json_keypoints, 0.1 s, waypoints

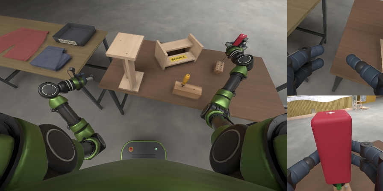R 767 -643 247, 79 -59 -15, -60 -80 -1, 35, tips 0 -26 144, 12 26 146, -12 26 146. L 549 367 172, 85 0 -52, 0 -100 0, 33, tips 0 26 145, 12 -25 147, -12 -24 146. Base. Head 0 60. Camera 101 -1 700, 49 0 -87, 0 -100 0
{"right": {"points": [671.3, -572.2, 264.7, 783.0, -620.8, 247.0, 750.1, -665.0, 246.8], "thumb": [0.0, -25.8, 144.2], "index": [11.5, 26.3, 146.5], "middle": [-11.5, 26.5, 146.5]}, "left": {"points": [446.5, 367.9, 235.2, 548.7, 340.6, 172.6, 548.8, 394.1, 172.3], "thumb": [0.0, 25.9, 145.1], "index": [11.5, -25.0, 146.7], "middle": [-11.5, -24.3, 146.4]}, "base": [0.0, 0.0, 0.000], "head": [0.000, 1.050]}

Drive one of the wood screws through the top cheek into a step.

{"right": {"points": [670.3, -573.4, 251.4, 778.6, -626.2, 233.9, 754.8, -659.2, 233.8], "thumb": [0.0, 8.6, 127.8], "index": [11.5, -3.7, 134.5], "middle": [-11.5, -4.5, 133.6]}, "left": {"points": [446.4, 368.5, 235.0, 548.6, 340.9, 172.4, 548.8, 394.8, 172.1], "thumb": [0.0, 26.2, 145.2], "index": [11.5, -25.5, 146.1], "middle": [-11.5, -24.7, 146.5]}, "base": [0.4, 0.6, 0.000], "head": [-0.002, 1.051]}
